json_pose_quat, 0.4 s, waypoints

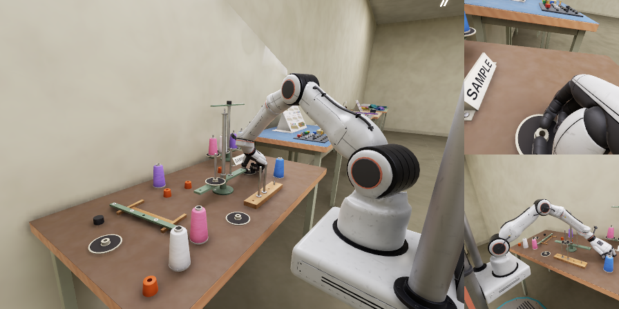R 747 -403 3, 41 -11 -91, -26 -97 0, 5, tips 24 46 154, 26 83 156, 9 62 100, -14 57 89, -30 56 80. Base. Camera -11 640 458, 62 -73 -27, -76 -65 3
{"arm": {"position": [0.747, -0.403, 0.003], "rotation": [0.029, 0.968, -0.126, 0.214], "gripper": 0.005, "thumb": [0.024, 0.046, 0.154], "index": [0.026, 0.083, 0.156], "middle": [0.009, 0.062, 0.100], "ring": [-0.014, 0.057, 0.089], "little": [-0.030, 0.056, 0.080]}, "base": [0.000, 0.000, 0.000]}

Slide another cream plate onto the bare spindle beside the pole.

{"arm": {"position": [0.747, -0.404, 0.012], "rotation": [0.027, 0.969, -0.119, 0.214], "gripper": 0.000, "thumb": [0.025, 0.055, 0.151], "index": [0.026, 0.076, 0.152], "middle": [0.009, 0.062, 0.093], "ring": [-0.014, 0.058, 0.082], "little": [-0.030, 0.058, 0.074]}}
